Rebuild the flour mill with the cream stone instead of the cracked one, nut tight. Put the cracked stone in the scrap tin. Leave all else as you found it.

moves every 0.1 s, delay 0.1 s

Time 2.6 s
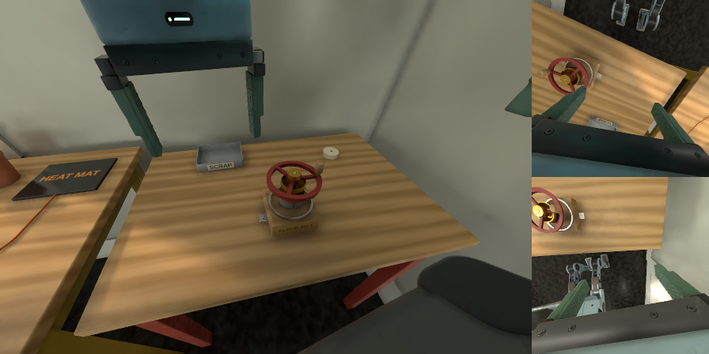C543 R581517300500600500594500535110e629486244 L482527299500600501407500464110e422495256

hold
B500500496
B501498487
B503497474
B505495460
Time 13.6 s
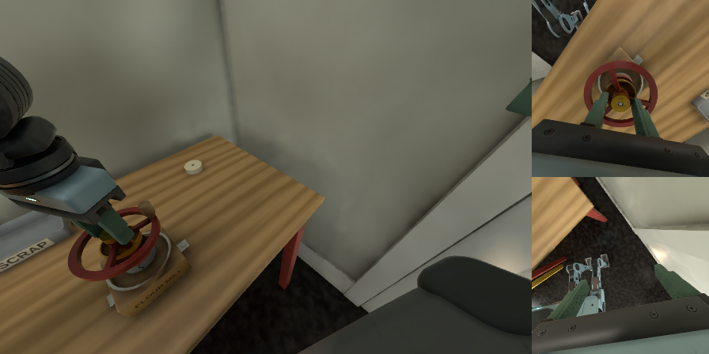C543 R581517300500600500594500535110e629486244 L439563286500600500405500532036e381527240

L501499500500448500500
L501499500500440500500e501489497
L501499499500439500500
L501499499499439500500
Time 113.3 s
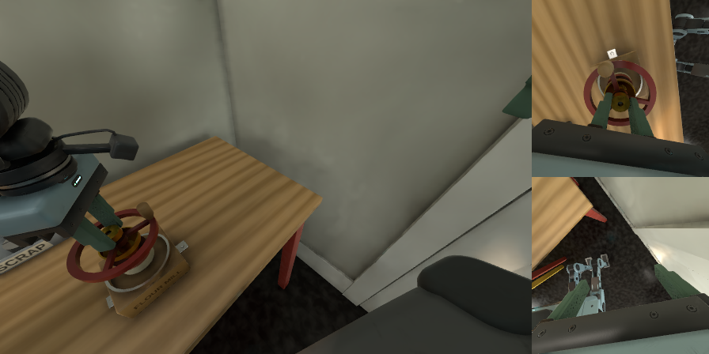C543 R581517301500600500594500535110e629486244 L438563286500600500517500402028e380526239

L500503501500561499500
L500502501500561500500e501508503
L500502501500561500500
L500502501500561499500
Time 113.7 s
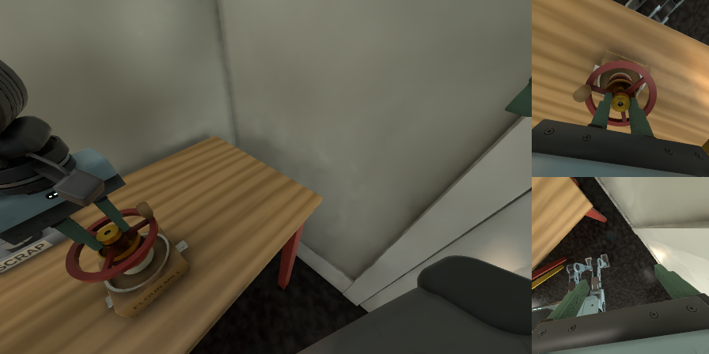C543 R581517301500600500594499535110e628486244 L438563286500600500434500425028e380529240

L500502501500561499500e500508502
L500502501501561499500
L500502501501561499500e501507502
L500502501501557500500
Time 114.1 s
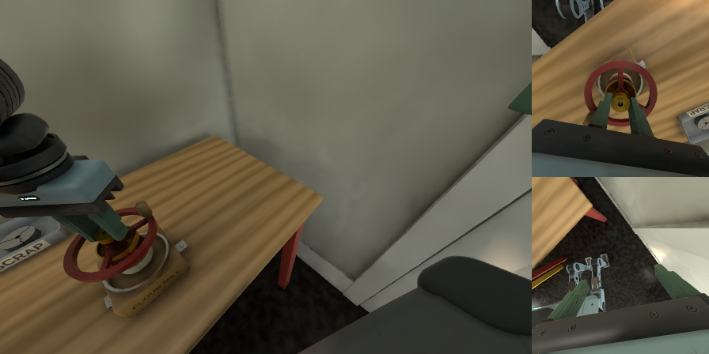C543 R581516300500600500594500535110e628486244 L438562286500600500400500505028e381531241

L500502501500536500500
L500502501500514500500
hold
hold
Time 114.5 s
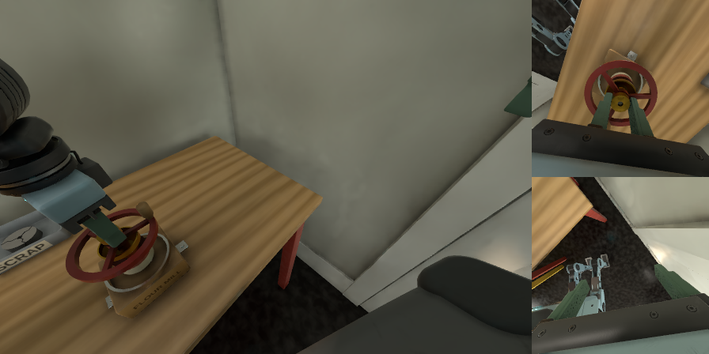C543 R581517301500600500594500535110e628486244 L438563286500600500411500546028e381534242

L500502501500475500512e496479493
L500502501500450500500
L500501500500440500500e498483493
L500500500500440500500
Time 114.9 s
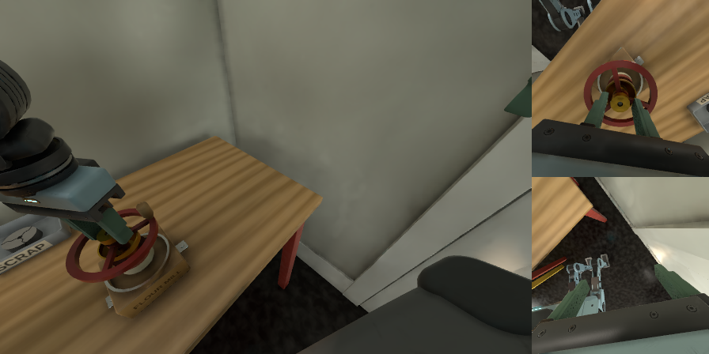C543 R581517301500600500594500535110e628486244 L438564286500600500400500501040e380528240

L500499500500440500500
L500501500500440500500e500492497
L500499500500440500500
L500499500500439500500
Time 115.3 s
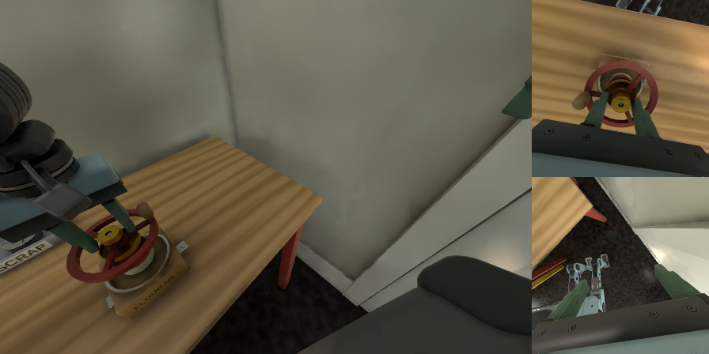C543 R581517301500600500594500535110e629486244 L438564286500600500436500423040e380524238

L500499500500439500500e500492497
L500501500499440501500
L500500500499440501500e501489497
L500500500500440500500
